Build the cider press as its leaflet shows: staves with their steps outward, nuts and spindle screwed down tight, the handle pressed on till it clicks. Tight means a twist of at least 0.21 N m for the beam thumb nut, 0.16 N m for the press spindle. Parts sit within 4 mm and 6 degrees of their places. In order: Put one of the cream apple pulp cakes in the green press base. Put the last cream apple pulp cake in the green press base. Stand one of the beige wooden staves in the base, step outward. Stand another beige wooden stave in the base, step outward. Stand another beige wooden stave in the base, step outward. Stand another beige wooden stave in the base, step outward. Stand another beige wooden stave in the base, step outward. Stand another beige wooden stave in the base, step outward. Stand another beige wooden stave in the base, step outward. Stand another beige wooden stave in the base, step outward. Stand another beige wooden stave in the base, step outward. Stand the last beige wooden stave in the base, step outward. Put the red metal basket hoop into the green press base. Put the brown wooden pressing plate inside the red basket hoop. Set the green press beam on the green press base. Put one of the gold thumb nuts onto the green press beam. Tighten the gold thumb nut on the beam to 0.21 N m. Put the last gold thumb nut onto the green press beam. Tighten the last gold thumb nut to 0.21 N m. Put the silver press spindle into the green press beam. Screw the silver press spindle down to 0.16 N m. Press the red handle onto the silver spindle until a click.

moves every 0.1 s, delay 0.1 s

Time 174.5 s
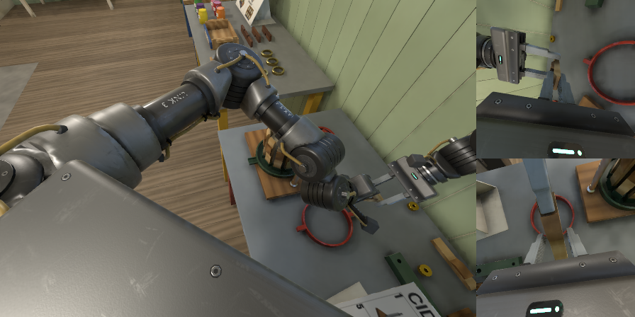C556 R597637309440580490477494597046e640555257 L588629307578559522441580491011e499564345

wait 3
R512488500499503498500 L492510502500500504500
R524479499498507496500 L486519506499500510500e501498501
R536481494496517492500 L487516516499499518500e509486495
R541493485494525489500 L492506528498498524500e514471492
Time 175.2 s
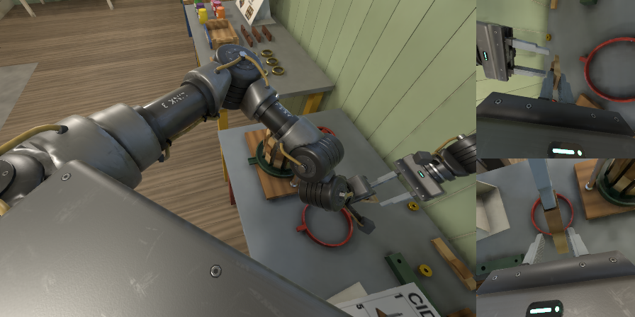C556 R601633309442581492480496598046e641552255 L586632307575563521437577491011e499564345

R546507476492530487500 L496495544495496527500e509465497
R547515472491531486500 L496491557492494527500
R547520469491532486500 L493489565490494524500
R546521468492532486500 L489489567489494521500
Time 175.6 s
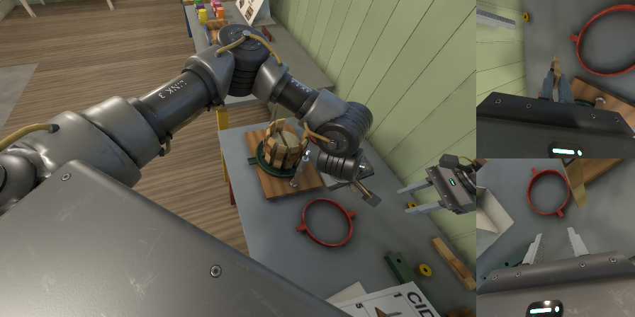C555 R617634302454589502516506599046e648551241 L583633322550585519417553484011e502554344

R547521466493532487500 L485485566490493517500
R547521465493532487500e510504464 L484481563491492514500
R547522463493532487500e508504467 L481477562493491512500
R545520464493531487500e505502471 L479477561494490511500
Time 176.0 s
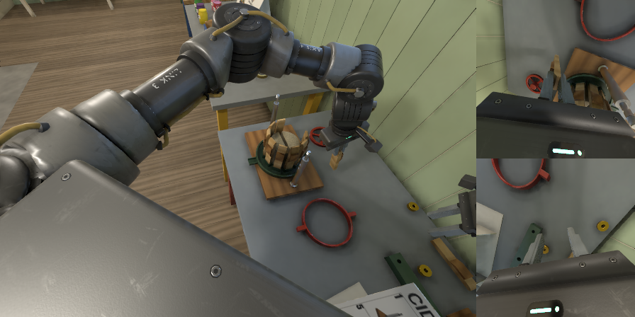C556 R635642288473596508557509582046e653554225 L579627347526596510409528471011e502546343

R543519465494530487500 L476477557495490510500
R540516467495528487500 L474480552495489510500e527486475
R540517465495528487500 L470489540496490510500e524494477
R541517464495529487500 L466503527496491511500e516503487
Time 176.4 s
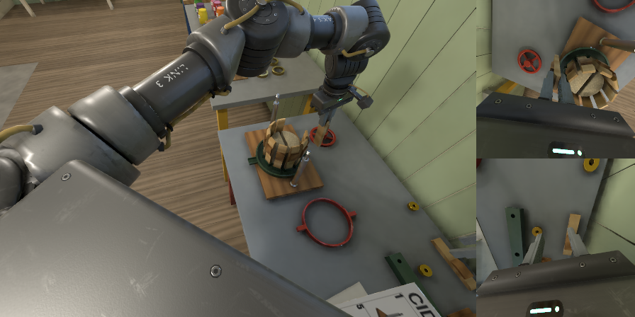C556 R652649275493599507585502553046e655555214 L570619369511599504411512457011e508541338

R533514470496523489500 L468521512496493509500e503512498
R517506485498512493500 L478530504e494514507
L490525499e492510508
L496514499
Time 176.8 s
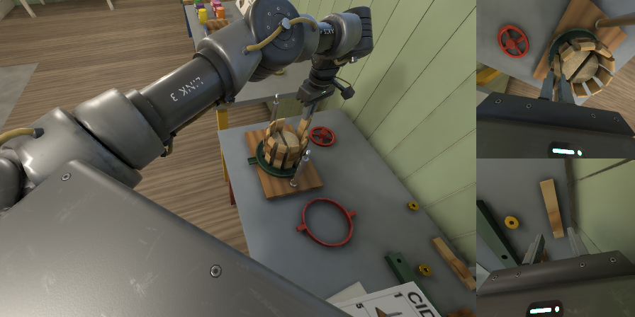C556 R664654265508600502596492526046e655557209 L559624376500600500414500448011e511543336

R500500500
hold
hold
R500516500 L501503500
